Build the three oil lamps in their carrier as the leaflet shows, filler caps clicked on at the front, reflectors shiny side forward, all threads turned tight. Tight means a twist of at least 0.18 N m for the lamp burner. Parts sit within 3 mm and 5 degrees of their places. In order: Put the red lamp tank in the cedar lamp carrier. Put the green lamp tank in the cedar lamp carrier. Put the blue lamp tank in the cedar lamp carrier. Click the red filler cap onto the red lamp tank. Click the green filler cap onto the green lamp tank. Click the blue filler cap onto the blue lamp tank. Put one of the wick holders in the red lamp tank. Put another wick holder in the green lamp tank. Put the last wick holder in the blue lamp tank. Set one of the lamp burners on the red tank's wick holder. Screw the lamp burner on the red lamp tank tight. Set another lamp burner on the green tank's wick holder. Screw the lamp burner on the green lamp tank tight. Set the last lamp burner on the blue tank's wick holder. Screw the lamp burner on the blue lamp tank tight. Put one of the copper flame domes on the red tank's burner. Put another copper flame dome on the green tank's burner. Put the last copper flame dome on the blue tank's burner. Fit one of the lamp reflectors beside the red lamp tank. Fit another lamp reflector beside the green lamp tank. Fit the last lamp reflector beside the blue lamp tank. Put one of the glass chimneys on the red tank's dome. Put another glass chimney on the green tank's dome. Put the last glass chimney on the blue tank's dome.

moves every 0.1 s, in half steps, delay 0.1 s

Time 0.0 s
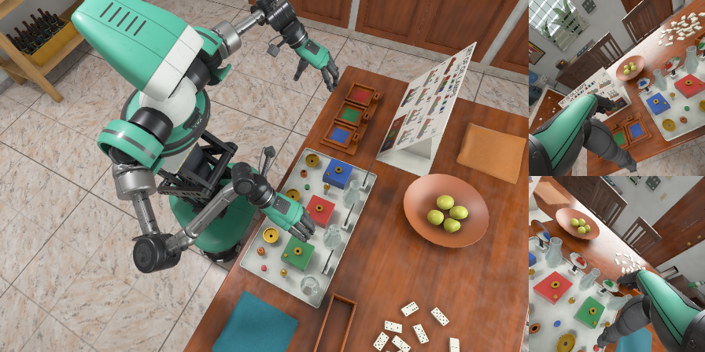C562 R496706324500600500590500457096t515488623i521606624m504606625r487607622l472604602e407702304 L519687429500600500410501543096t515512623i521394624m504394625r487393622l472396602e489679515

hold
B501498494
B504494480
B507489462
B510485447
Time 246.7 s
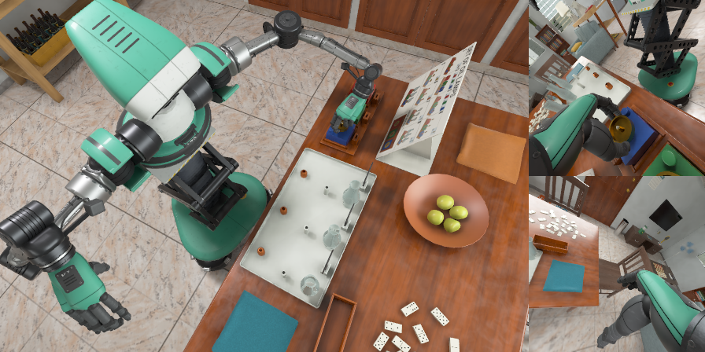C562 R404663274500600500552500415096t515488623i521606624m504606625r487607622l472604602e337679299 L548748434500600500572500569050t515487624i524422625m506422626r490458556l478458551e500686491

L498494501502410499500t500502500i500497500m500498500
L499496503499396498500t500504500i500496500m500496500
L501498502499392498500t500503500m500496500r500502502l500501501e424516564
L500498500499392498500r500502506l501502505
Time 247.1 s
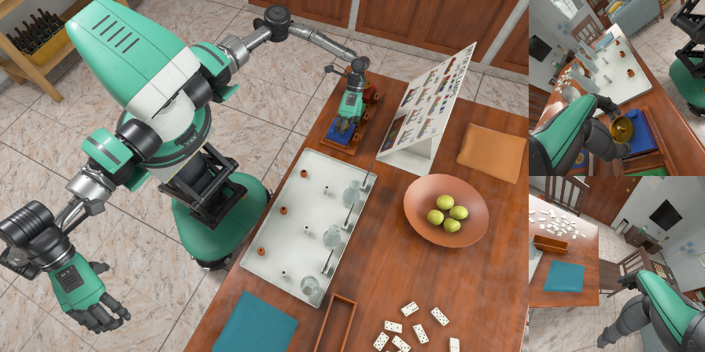C562 R404663274500600500552500415096t515488623i521606624m504606625r487607622l472604602e337680299 L548747434500600501514499599056t516490624i524418625m506419625r490458556l478458551e487688506

Re502504496 L499500498499394498500i500499500l500501504e436518545
L500496500499398498500t499500500l501502504
L500498500499404498500r500500502l501501504
L500500500501406497500r500500502l501501504
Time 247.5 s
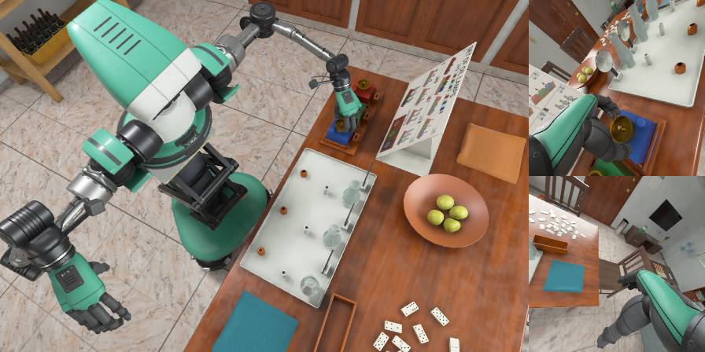C562 R404663274500600500552500415096t515488623i521606624m504606625r487607622l472604602e337680299 L548747434499600500451499587059t516491624i524417625m506417625r490460562l478460555e478690512

Re499500498 L502500499501408497500r500500502e498502501
L502498499501406497500r500500502
L502498499502400499500r500500502l500500501
L501498502503394498500r500500502
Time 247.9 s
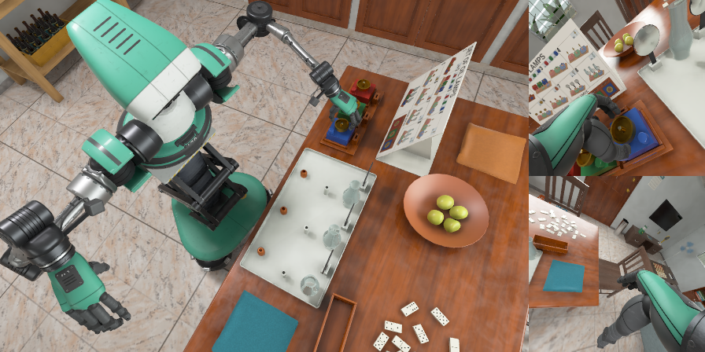C562 R404663274500600500552500415096t515488623i521606624m504606625r487607622l472604602e337680299 L548747434499600499408500539059t515491624i524417625m506417625r490460564l479461559e477690513

L501498502503392498500
L501500502503392498500
L501502502503392501500e583486425
L500502500503392501500
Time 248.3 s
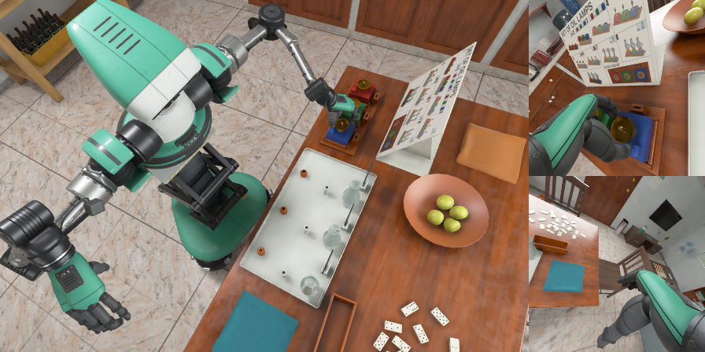C562 R404663274500600500552500415096t515488623i521606624m504606625r487607622l472604602e337680299 L548747434501600499409500458059t515491624i524417625m506417625r490460566l479461560e493688500

L500500500504392500500
L498504501504392502500
L500502500504394502500e546494426
L498502501503404501500
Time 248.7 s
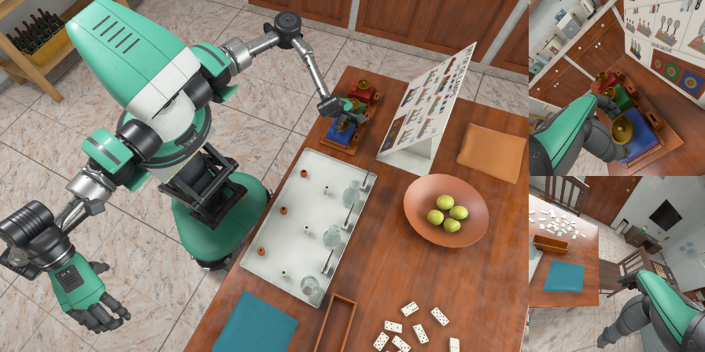C562 R404663274500600500552500415096t515488623i521606624m504606625r487607622l472604602e337680299 L548747434501600499464499407059t515491624i524417625m506417625r490460566l479461560e504686485

L498504501503428501500
L498506501501456502500
hold
L500500500500494500500
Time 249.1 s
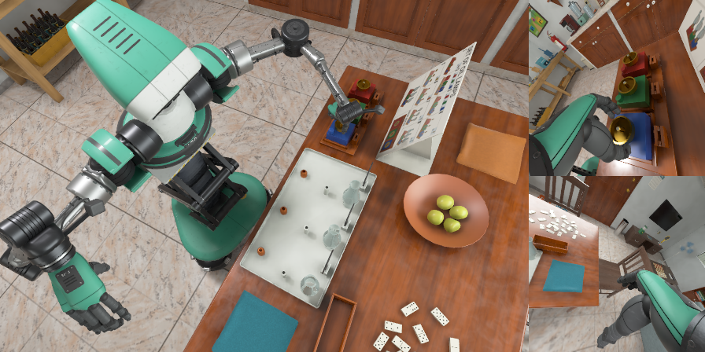C562 R404663274500600500552500415096t515488623i521606624m504606625r487607622l472604602e337680299 L548748434501600500508500400059t515491624i524417625m506417625r490460566l479461560e507686479

hold
hold
L500500500501502502500t500495500i500505500m500505500
hold
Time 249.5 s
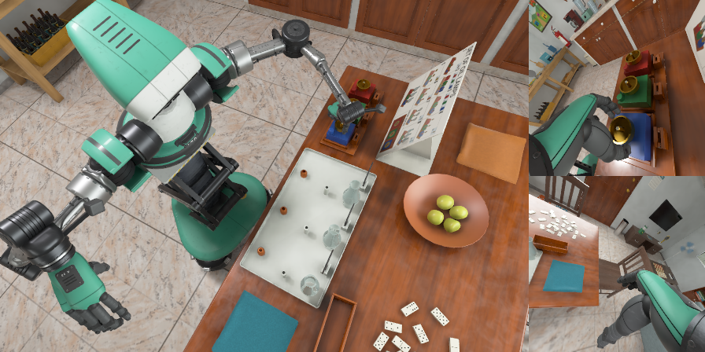C562 R404663274500600500552500415096t515488623i521606624m504606625r487607622l472604602e337680299 L548748434501600500509500400059t515491624i524417625m506417625r490460566l479461560e507686478

L498500501500502500500t500495500i500505500m500505500
Lt500501500i500505500m500505500
L498500501500504500500t500501500i500505500m500505500
L500500500500508500500t500499500i500499500m500501500
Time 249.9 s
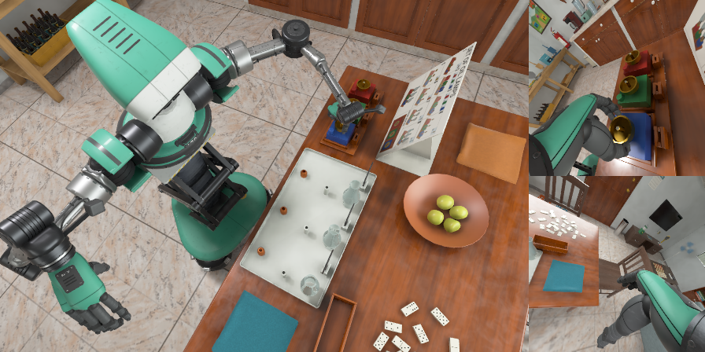C562 R404663274500600500552500415096t515488623i521606624m504606625r487607622l472604602e337680299 L548748434500600500508500400050t515488625i524423625m506423626r490460566l479461560e507687479

L500500500500526500500t500492499i500501500m500501499r500500499l500500499
L500500500500548500500t500487499i500503500m500503499r500500497l501500497
L500500500500574500500t500486498i499506499m500506498
L500500500498594501500r500500497l501499497e468494555
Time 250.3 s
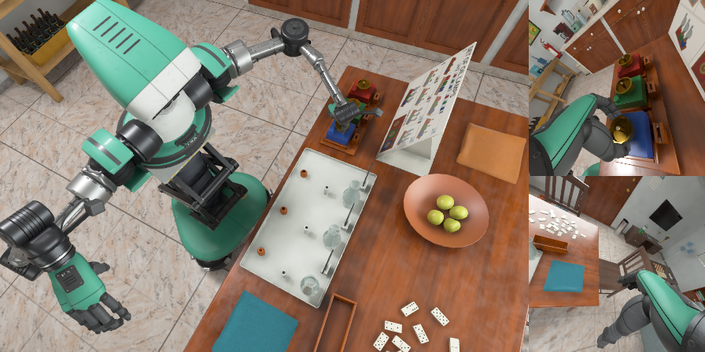C562 R404663274500600500552500415096t515488623i521606624m504606625r487607622l472604602e337680299 L548749434500600500490500401049t516486624i524423625m506423625r490460565l479461559e506686481

L500500500498604501500t500487498i499508499m500508498r500500497l501500497
L500498500498604501500l500500498
L500500500500604500500r500500497l500500498
L500500500500604500500l500500498
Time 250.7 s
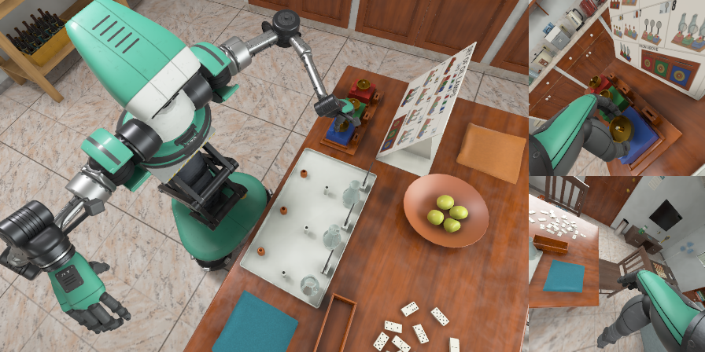C562 R404663274500600500552500415096t515488623i521606624m504606625r487607622l472604602e337679299 L548749434499600500422500437047t516486624i524424625m506423625r490460561l479461555e495687498

L500500500498606501500r500499497l500499498
L500500500498606501500e421512562
L498500501496604500500
L497500499496602500500t499486499r500499498l500499499
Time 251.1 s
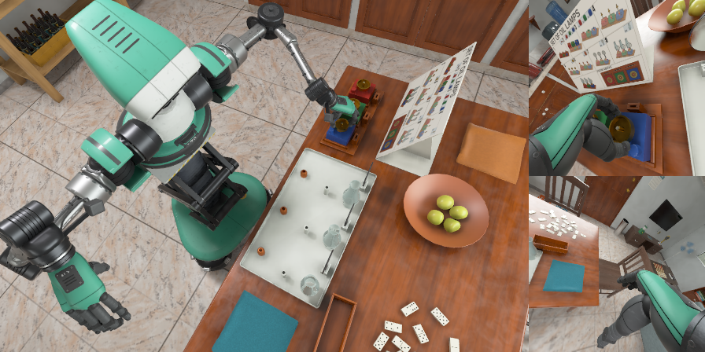C562 R404663274500600500552500415096t515488623i521606624m504606625r487607622l472604602e337680299 L548749434499600501400500497047t516486624i524424625m506423625r490459558l479460553e485688508

L498500501497598502500
L500500500498592501500
L501500502498588501500t500486498r499499499l500499499
L501500502497586502500
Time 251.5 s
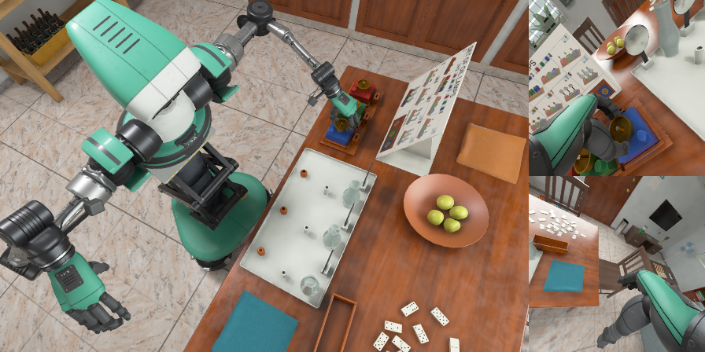C562 R404663274500600500552500415096t515488623i521606624m504606625r487607622l472604602e337680299 L548749434500600501426499568047t515486625i524424625m506423625r490458556l478459552e477688513

L501502502497588502500
L501502502498594501500
L503500501499600503500
L502500499499604503500
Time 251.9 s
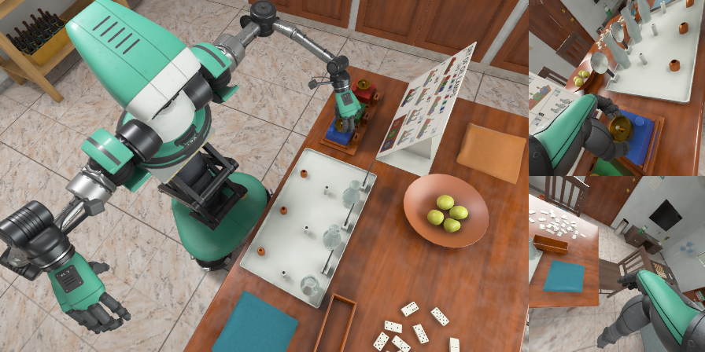C562 R404663274500600500552500415096t515488623i521606624m504606625r487607622l472604602e337680299 L548749434501600501473500596047t515486624i524424625m506423625r490458556l478458551e481688511

L502500499499606503500
L500500500499606503500
L500500500499598503500e566490428
L500500500499576503500
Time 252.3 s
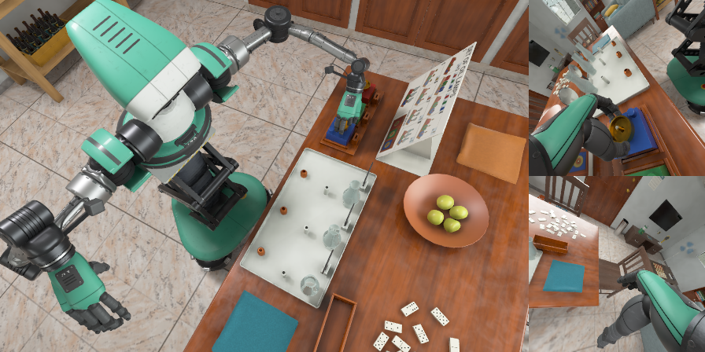C562 R404663274500600500552500415096t515488623i521606624m504606625r487607622l472604602e337680299 L548749434501600500553500585047t515486624i524424625m506423625r490458556l478458551e497687496

L502498499501550502500
L499500498501524502500
hold
hold
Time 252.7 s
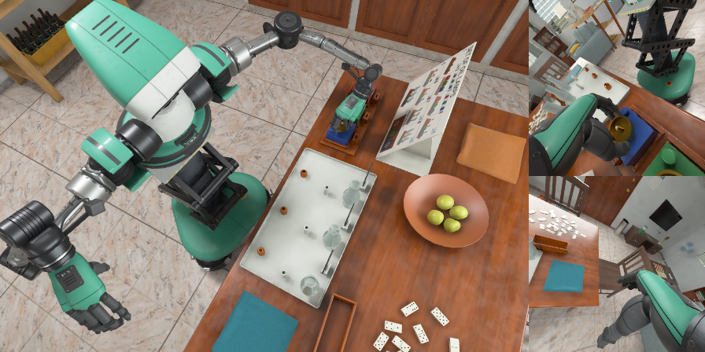C562 R404663274500600500552500415096t515488623i521606624m504606625r487607622l472604602e337679299 L548749434500600499576500565047t515486624i524424625m506424625r490458556l478458551e501686490

L500500500501498502500t500487498i500505499m500506499r500499500
L500498500501494502500t500494500i500502500m500503500
L500494500500480500500t500501500i500499500m500499500r500501500
L500490500500462500500r500501500
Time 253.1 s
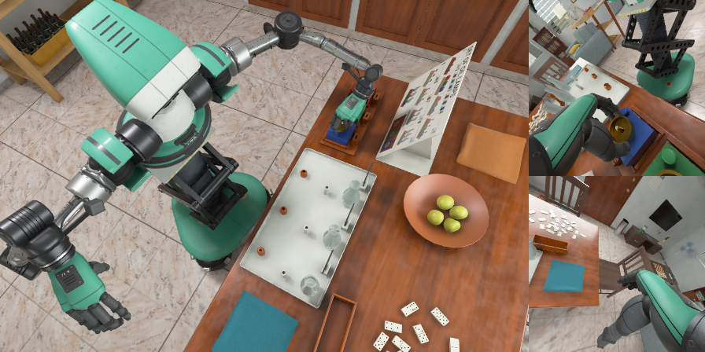C562 R404663274500600500552500415096t515488623i521606624m504606625r487607622l472604602e337679299 L548749434500600500574500567049t515487624i524424625m506423625r490457556l478458551e500686491

L500490500500434500500t500501500i500498500m500498500
L500492500502410499500t500502500i500498500m500498500
L500496500501396497500t501504500i500496500m500496500
L500498500499392498500i500494500m500495500r500500503l500502504
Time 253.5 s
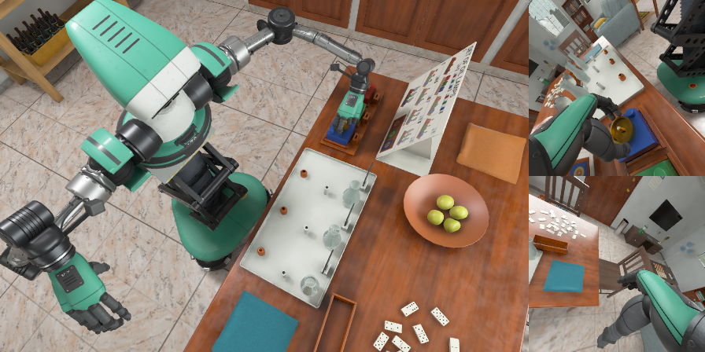C562 R404663274500600500552500415096t515488623i521606624m504606625r487607622l472604602e337679299 L548747434500600501533499595053t515489624i524421625m506421625r490458556l478458551e491687503

L500498500499394498500t500501500r500501503l500501503e429510556
L500498500499398498500r500501507l501502506
L500498500499402498500l501500503e452506532
L500496500499408498500t500499500l500500503
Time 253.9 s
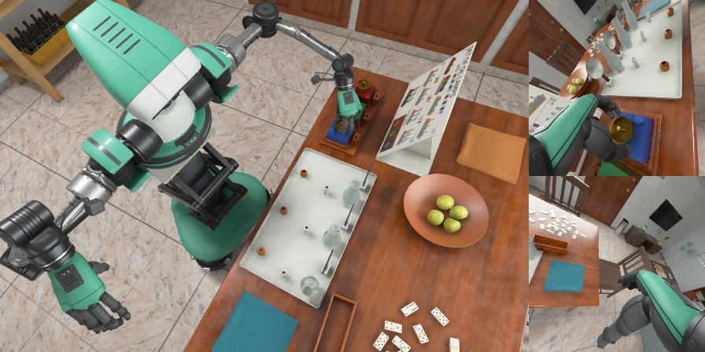C562 R404663274500600500552500415096t515488623i521606624m504606625r487607622l472604602e337680299 L548747434499600501469499595060t515491624i524416625m506417625r490459560l478460555e481688511

L500498500499410498500r500500502l500500502
L500500500501412497500r500500502
L500500500502410499500r500500502
L500500500502402499500l501500501
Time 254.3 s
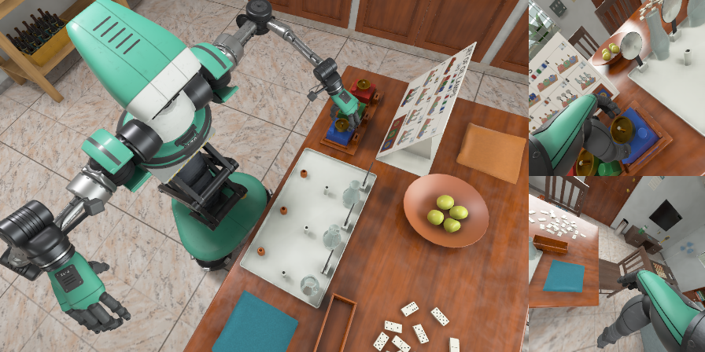C562 R404663274500600500552500415096t515488623i521606624m504606625r487607622l472604602e337680299 L548747434499600500418500557059t515490624i524416625m506416625r490459564l478460558e476688514

L503500501502396499500
L503500501502394499500
L500500500502392499500l500501501
L500502500504392500500e581500430
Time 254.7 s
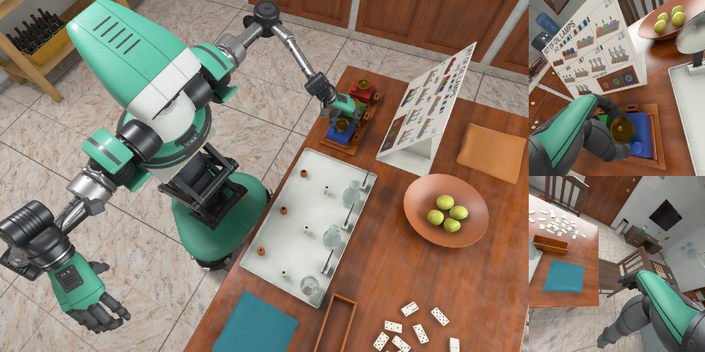C562 R404663274500600500552500415096t515488623i521606624m504606625r487607622l472604602e337680299 L548747434500600498400499491059t515490624i524416625m506416625r490459566l479460559e485687508

L500502500504392500500
L501502502503392501500e570494416
L497504502504392502500
L498502501504392502500
